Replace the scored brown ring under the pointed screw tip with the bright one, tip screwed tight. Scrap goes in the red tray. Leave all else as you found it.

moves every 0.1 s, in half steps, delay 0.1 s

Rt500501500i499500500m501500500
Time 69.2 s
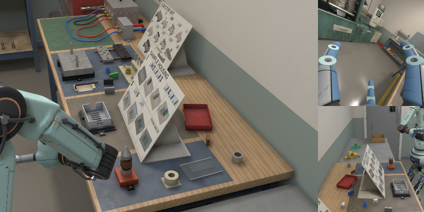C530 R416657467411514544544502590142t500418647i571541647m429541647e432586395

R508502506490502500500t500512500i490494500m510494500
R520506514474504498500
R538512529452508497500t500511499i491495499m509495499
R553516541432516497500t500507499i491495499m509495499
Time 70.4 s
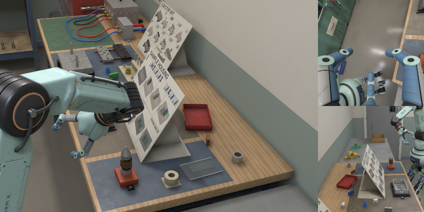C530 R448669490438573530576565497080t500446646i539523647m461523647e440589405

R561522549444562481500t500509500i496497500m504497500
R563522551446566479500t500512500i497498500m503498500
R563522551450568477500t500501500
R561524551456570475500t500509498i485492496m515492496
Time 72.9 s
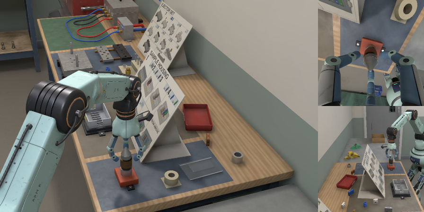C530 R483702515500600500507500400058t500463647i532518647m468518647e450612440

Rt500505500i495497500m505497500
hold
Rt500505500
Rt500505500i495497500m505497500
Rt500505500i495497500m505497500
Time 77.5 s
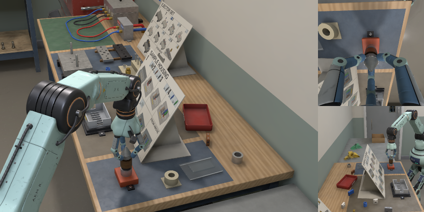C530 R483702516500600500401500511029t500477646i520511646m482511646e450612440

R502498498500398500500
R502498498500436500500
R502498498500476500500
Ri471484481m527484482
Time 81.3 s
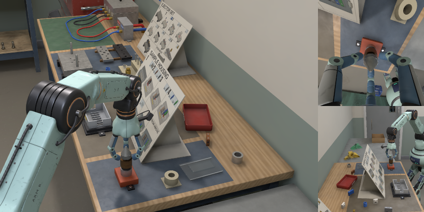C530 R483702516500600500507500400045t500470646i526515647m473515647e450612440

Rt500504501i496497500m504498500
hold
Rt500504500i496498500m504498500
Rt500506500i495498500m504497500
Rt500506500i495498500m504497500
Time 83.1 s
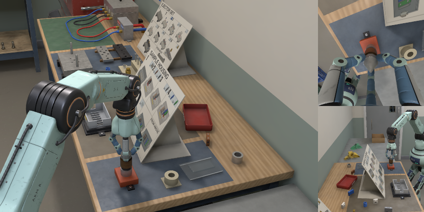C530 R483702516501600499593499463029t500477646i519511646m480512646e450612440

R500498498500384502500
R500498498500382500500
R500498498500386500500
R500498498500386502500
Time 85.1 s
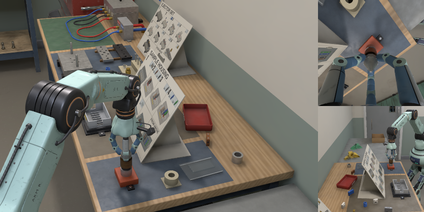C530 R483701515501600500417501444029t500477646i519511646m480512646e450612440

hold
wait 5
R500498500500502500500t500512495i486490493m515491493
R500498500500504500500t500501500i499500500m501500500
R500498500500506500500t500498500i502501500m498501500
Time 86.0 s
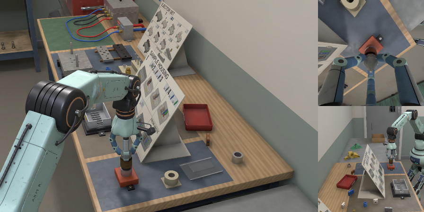C530 R483701516501600500417500444029t500477646i519511646m480512646e450612440

R500498500500514500500t500496500i503502500m496502500
R500500500500538500500t500494499i506503499m495502499
R500500500500562500500t500494500i506503500m495502500
R500500500498588500500t500497500i504502500
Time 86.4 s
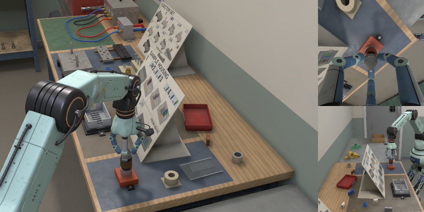C530 R483701516500600500410501457038t500473646i523513647m477514646e450612440

R500500500498608500500
R500500500500616498500
R500500500500616498500
R500500500500618500500
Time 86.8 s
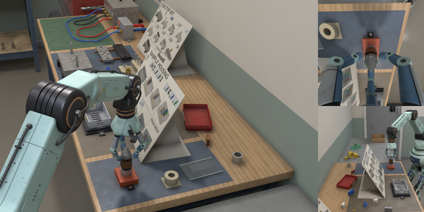C530 R483701516500600500405501531045t500469646i526515646m473515646e450612440

R500500500498618500500
R500500500498618500500
R500500500500620498500
R500500500500618498500
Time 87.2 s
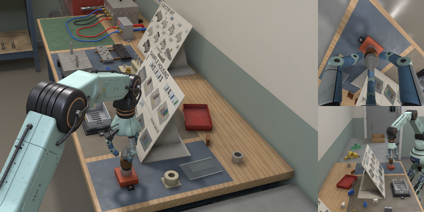C530 R483701516500600499475501597045t500470646i526515646m473515646e450612440

R500500500500620500500
R500500500500620500500
R500500500500620500500
R500500500500618498500
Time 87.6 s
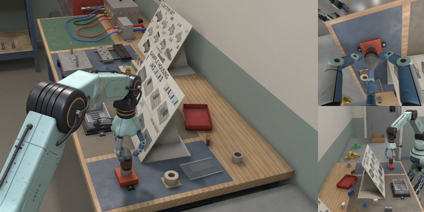C530 R483701516499600499550501586045t500470646i526515646m473515646e450612440

R500500500500618498500
R500500500500618500500
R500500500500620500500
R500500500498618500500
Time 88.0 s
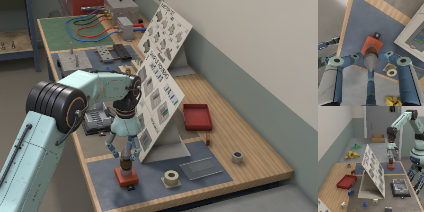C530 R483701516499600500599500514045t500470646i526515646m473515646e450612440

R500500500498618500500
R500500500500618498500
R500500500500620498500
R500500498500620498500
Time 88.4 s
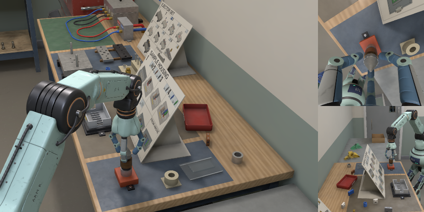C530 R483701516500600500574500433045t500470646i526515646m473515646e450612440

R500500500500610500500
R500500500500568500500
R500500500500524500500
hold
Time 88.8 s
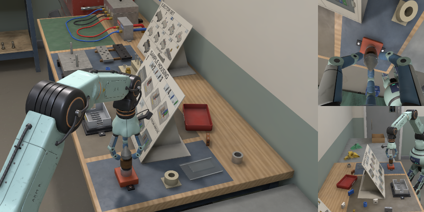C530 R483701516500600501509501400045t500470646i526515646m473515646e450612439

hold
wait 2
R500502500
hold
hold
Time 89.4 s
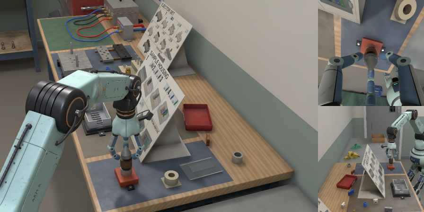C530 R483701516500600501507501400045t500470646i526515646m473515646e450612439

hold
Rt500505500i496498500m504498500
hold
Ri496498500m504498500
Rt500505500i496498500m504498500
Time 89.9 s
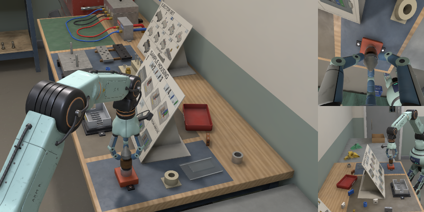C530 R483701516500600501507501400038t500474646i523514646m476514646e450612439

Ri496498500m504498500
Rt500499500i496498500m504498500
Rt500501500i499499500m500499500
Rt500510496i489493495m511494495
Rt500520492i479488488m521488488
Rt500525487i471483481m528484481
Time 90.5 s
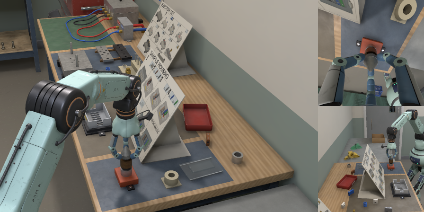C530 R483701516500600501507501400031t500476647i520512647m480512646e450612439

R500500500500474500500t500524488i472484482m527484483
R500500498500428500500m527484483
R500498498500396500500
R500498498500384500500
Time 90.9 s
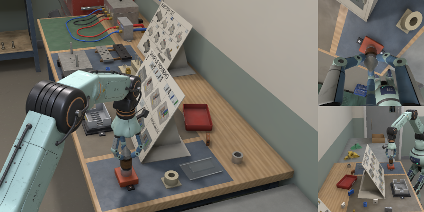C530 R483701516500600501551501414029t500477646i519511646m480511646e450612439

R500498498500386502500
R500498498500384502500
R500498498500386500500
R500498498500384500500
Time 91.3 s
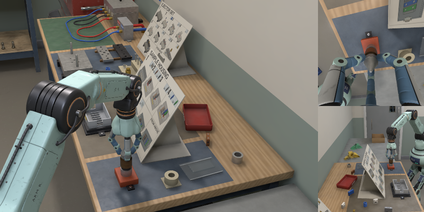C530 R483701516499600500596501472029t500477646i519512646m480511646e450612440

R500498498498382502500
R500498498498384502500
R500498498500382500500
R502498498502384500500
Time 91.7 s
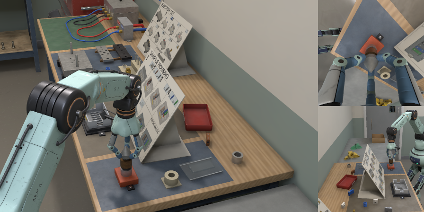C530 R483701516500600499583501556029t500478646i519512646m480512646e450613440

R502498498500386502500
R502500498498384502500
R502500500500384500500
R500498500500384500500
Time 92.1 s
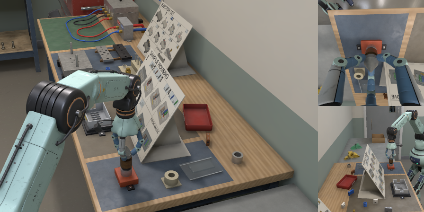C530 R483701516500600499511501599029t500478646i519512646m480512646e450613440

R500498498500384502500
R502500500500382502500
R502500500500384500500
R500498500500384500500
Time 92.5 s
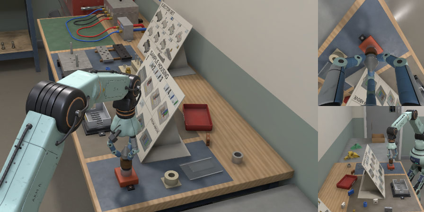C530 R483701516500600500430501571029t500478646i519512646m480512646e450612440

R500500500500386500500
R500500500500384500500
R500498500500382500500
R500500500500382502500
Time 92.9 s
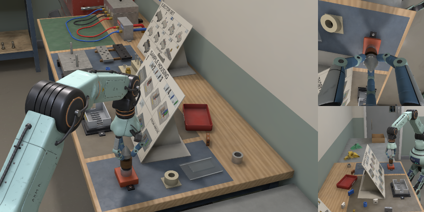C530 R483701516501600500400501492029t500478646i519512646m480512646e450612440

R500500500500412502500
R500500500500456500500
Rt500520490i476484485m524486486
Rt500516493i481487489m519489490
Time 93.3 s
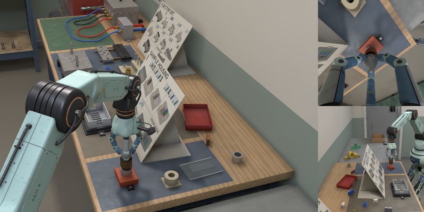C530 R483701516501600501417501444029t500478646i519512646m480512646e450612439

hold
Rt500508497i490493496m510494496
Rt500501500i499500500m501500500
R500500500500504500500t500498500i502501500m498501500
R500500500500510500500t500496500i503502500m497502500
R500500500500526500500t500494500i505503500m495502500
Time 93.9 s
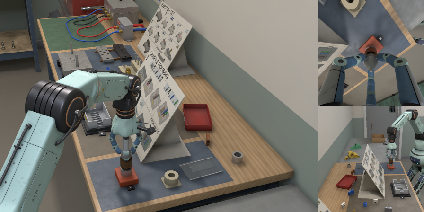C530 R483701516501600501416501446034t500475647i521513647m478513646e450612439

R500500500498548500500i505503500m495503500
R500500500498574500500m497502500
R500502500500598498500i502501500m499501500
R500500500500614498500
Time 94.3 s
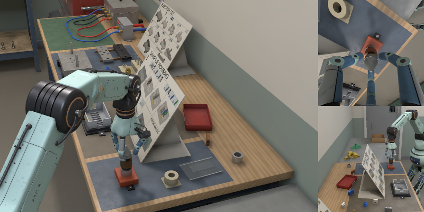C530 R483701516501600500401501488045t500470647i526515647m474515646e450612440

R500500500500618498500
R500500500500620500500
R500500500500618500500
R502500500498620498500
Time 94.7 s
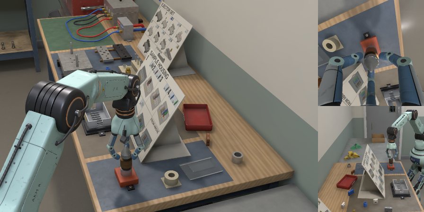C530 R483701516501600500427501568045t500470647i526516647m474515646e450612440

R500500500498620498500
R500500500500618500500
R500498500502620500500
R502500500500620498500
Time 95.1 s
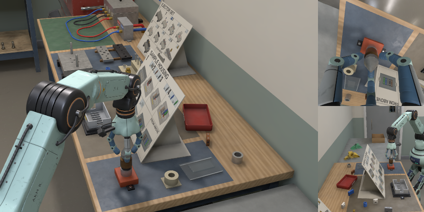C530 R483701516500600498497502600045t500470647i526516647m474515646e450613440

R500500500500616498500
R500500500500618498500
R500500500500618500500
R500500500500616500500
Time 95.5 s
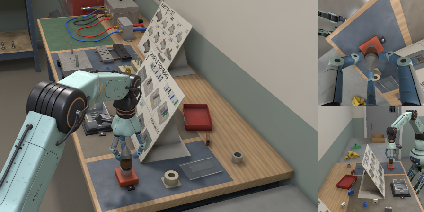C530 R483701515500600499577501564045t500470647i526516647m474515646e450613440

R500500500500616498500
R500500500500620498500
R500500500500618500500
R500500500500618500500
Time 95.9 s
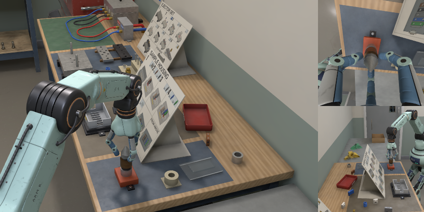C530 R483701516499600500598500481045t500470647i526516647m474515646e450612440

R500500500500618498500
R500500500498620498500
R500500500500616500500
R500500500500590500500
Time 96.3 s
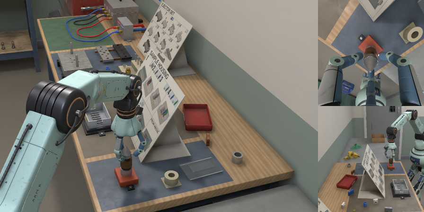C530 R483701516500600500537500407045t500470647i526516647m474515646e450612440

R500500500500546500500
hold
R500500500
hold
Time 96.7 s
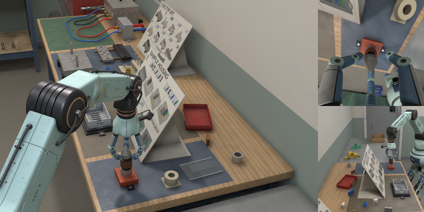C530 R483701516499600501507501400045t500470647i526516647m474515646e450612439

Rt500505500i496497500m503498500
hold
Rt500505500i496497500m503498500
Rt500505500i496498500m504498500
Rt500505500i496498500m503498500
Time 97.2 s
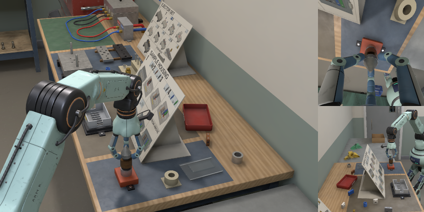C530 R483701516499600501507501400037t500474647i523513647m476514646e450612439

Rt500500499i496498500m504498500
Ri495497500m499500500
Rt500510496i490494495m510494496
Rt500520492i480488488m521488489
Rt500521492i479488487m523487488
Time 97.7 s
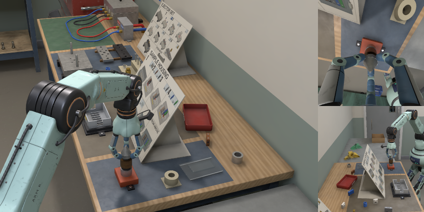C530 R484701516499600501507501400031t500476646i519511647m478512646e450612439

R500500500500474500500t500518492i481489489m521488489
R500500498500428500500
R500500498500396500500i481488489
R500500498500386500500t500520491i478487487m523486487
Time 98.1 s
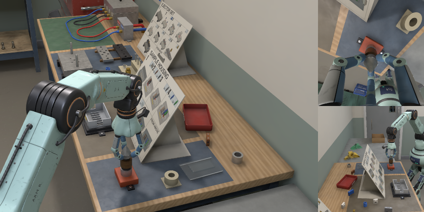C530 R483701516499600501541501409030t500477646i519511646m479512646e450612440

R500498498498384500500t500522490i476485485m526485485
R500498498498384500500t500524488i473484482m528483482
R502498498500384502500
R502498498500382502500
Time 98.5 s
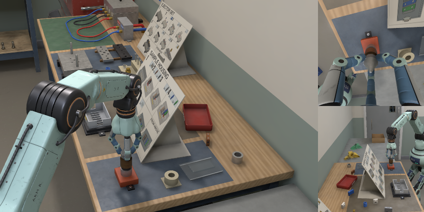C530 R483701516500600499596500473029t500477646i519511646m480512646e450613440

R502498498500386500500
R502498498500386500500
R502498498500384502500
R504498498500382502500
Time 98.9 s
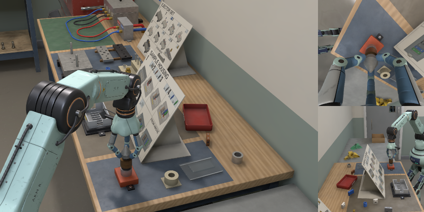C530 R483701516500600499583501556029t500478646i519511646m480512646e450613440

R504498498500386500500
R504498498500384500500
R504498500500384500500
R504498500500384500500
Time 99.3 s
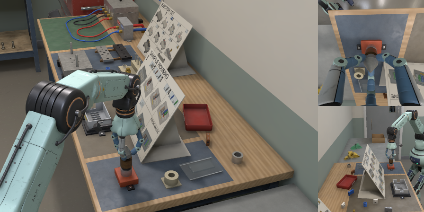C530 R483701516500600499510501600029t500478646i519511646m480512646e450613440

R504498500500384500500
R504498500500382500500
R504498500500386500500
R504498500500384502500
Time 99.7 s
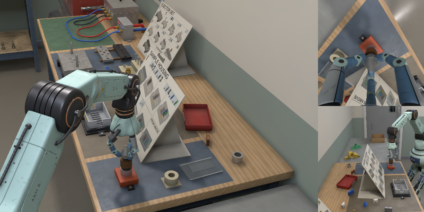C530 R483701515501600499430501572029t500478646i519511646m480512646e450612440

R504498502500384502500
R502498502500384500500
R502498500500384500500
R502498500500384500500
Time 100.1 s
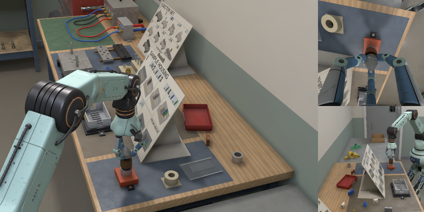C530 R483701515501600500400501492029t500478646i519511646m480512646e450612440

R502498500500412500500
R500498500500458500500
hold
hold
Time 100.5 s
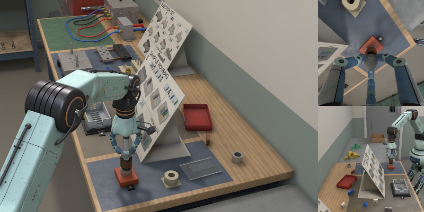C530 R483701516501600501417501444029t500478646i519511646m480512646e450612439

Rt500518492i479487487m521487488
R500498500500502500500t500506498i492495497m508495497
R500498500500508500500t500499500i501501500m499500500
R500498500500516500500t500497500i503502500m498501500
R500500500500536500500t500495500i504503500m496502500
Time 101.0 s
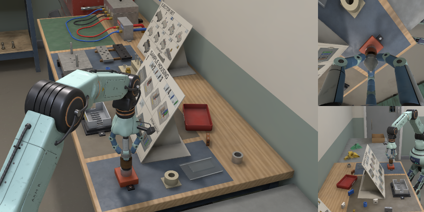C530 R483701516501600501415501448033t500476647i521512647m478513646e450612439

R500500500500560500500t500493500i506504500m494503500
R500500500498588500500t500495500i505503500m495502500
R500500500498608500500m498501500
R500500500500616500500i501500500
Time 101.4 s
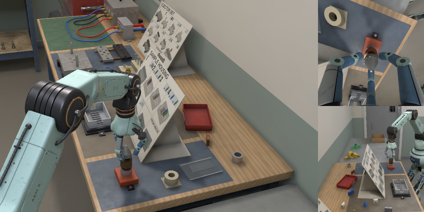C530 R483700516501600500400501499045t500470647i526515647m473516646e450612439

R500500500500616500500m501499500
R500500500498618500500
R502500502498618498500
R502500502500620498500
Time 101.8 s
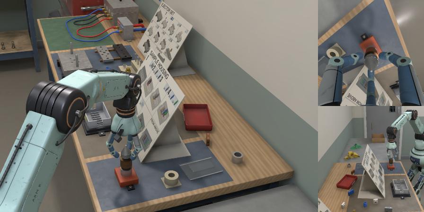C530 R483700516500600499435501576045t500470647i527515647m474515646e450612440

R500500500500618500500
R500500498500616500500
R500500500500618500500
R500500500500618500500
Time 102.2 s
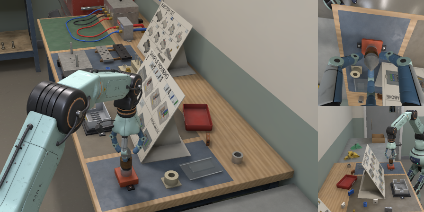C530 R483701516499600499520501598045t500470647i527515647m474515646e450613440

R500500500498618500500
R500500500498620500500
R500500500500618498500
R500500500500618498500
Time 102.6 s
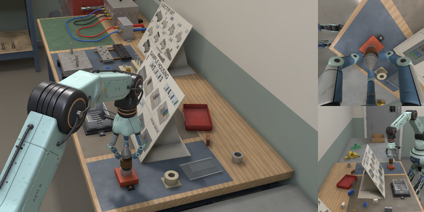C530 R484701516498600499588502547045t500470647i527515647m474515646e451613440

R500500500500620500500
R500500500500620500500
R500500500498618498500
R498500500498616498500
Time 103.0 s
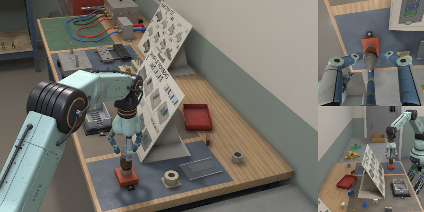C530 R484700516499600501592502460045t500470647i527515647m474515646e451612439

R498500500500618500500
R500500500500620500500
R502500498500610500500
R500500500500568498500
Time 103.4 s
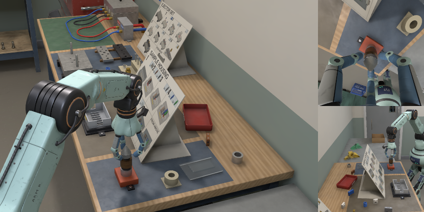C530 R483700516499600501527501404045t500470647i527515647m474515646e450612439

hold
R500500500500504500500
R500500500
hold
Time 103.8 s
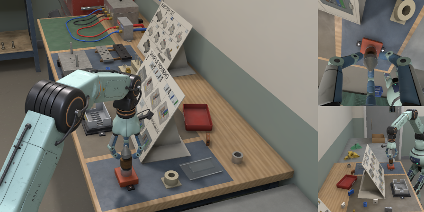C530 R483700516500600501507501400045t500470647i527515647m474515646e450611439

Rt500505500i495498500m504498500
hold
Rt500505500i495497500
Rt500505500i495497500m504498500
Rt500505500i495497500m504498500
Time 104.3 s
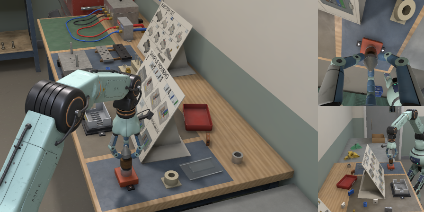C530 R483700516500600502507502400036t500474647i522513647m477513646e450611439

Rt500500499i495497500m501499500
Rt500505498i494496497m506496498
Rt500514494i483490491m517490492
Rt500522490i475485484m526485485
Rt500517492i480488488m521488488
R500500500500492500500i480488488
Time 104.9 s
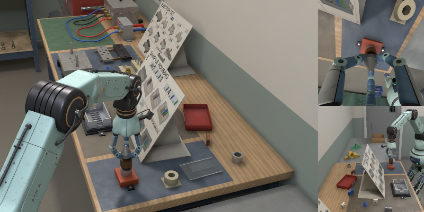C530 R483701516500600501507501400030t500477646i519511646m480512646e450612439

R500500500500452500500t500517492i479488487
R500498500500410502500i479487487m521487488
R500498500500390502500t500518492i478487487m522487488
R500498500500386500500t500520490i476485484m525486485
